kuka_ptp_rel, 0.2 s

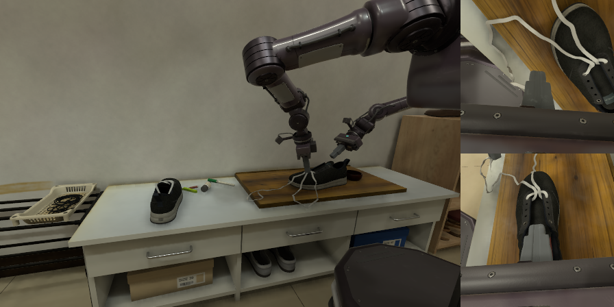R joints 68 37 -99 83 -33 24 -137, 491 -4 556, -6 76 -64, 100 7 0, 0. L joints 58 64 -85 111 -57 -10 4, 394 193 534, 4 -31 -95, 81 -54 22, 0. Torso joints 470. Base. Camera -331 704 808, 94 -25 -25, -25 -97 2

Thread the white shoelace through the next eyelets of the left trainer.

R: PTP_REL {A1 0.00, A2 0.03, A3 0.01, A4 0.06, A5 0.00, A6 -0.03, A7 0.01}
R: GRIP(0.4)
L: PTP_REL {A1 -0.68, A2 -1.47, A3 2.63, A4 -3.13, A5 -0.92, A6 5.19, A7 11.03}
